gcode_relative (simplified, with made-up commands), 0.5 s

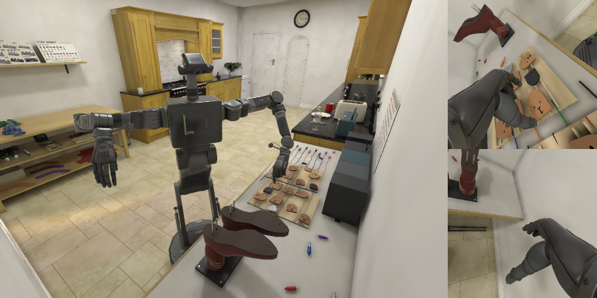R 296 -397 326, 0 0 -100, 100 1 0, 96, tips 15 -12 123, 21 106 124, 4 106 125, -13 107 122, -28 104 102. L 223 440 75, 11 6 -99, -55 84 -2, 55, tips 15 0 125, 16 -94 126, 6 -44 74, -10 -40 66, -21 -39 59. Base. Camera 1094 -216 778, -85 30 -44, 34 94 0

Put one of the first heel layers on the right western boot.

T1 G91 G1 X1.0 Y0.3 Z0.1
T2 G91 G1 X1.1 Y-0.5 Z-15.6 A-0.1 B0.4 C0.7 S56.8
T2 M100 (thumb) 0.0 0.9 0.0
